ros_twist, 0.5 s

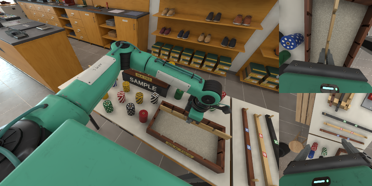R 704 -423 262, 0 1 -100, -92 -40 0, 110. L 461 -86 84, 0 0 -100, -100 9 0, 5. Base. Camera 128 32 564, 61 29 -74, 43 -90 0

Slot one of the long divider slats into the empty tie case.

right_twist: {linear: {x: 0.000, y: 0.000, z: 0.000}, angular: {x: 0.00, y: 0.00, z: 0.00}}
right_gripper: {position: 0.110}
left_twist: {linear: {x: 0.003, y: 0.005, z: -0.006}, angular: {x: -0.02, y: 0.00, z: 0.00}}
left_gripper: {position: 0.000}
cmd_vel: {linear: {x: 0.000, y: 0.000}, angular: {z: 0.000}}
